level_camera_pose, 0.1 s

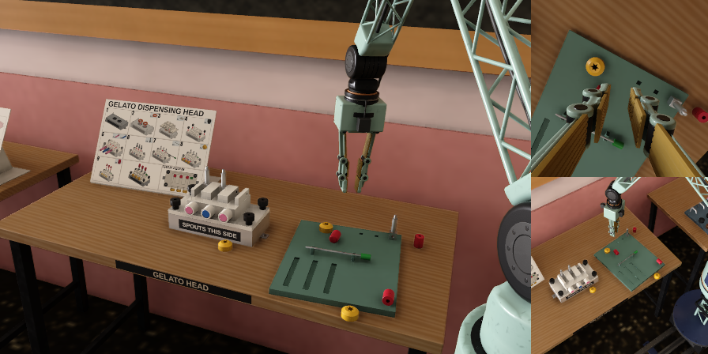R 254 587 1324, -2 100 0, 100 2 8, 28. Base. Camera 765, 1 40 92, 100 -2 0
R564647581498600500600502508028 B500500500

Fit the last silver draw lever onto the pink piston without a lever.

R578648578500600500600500501028
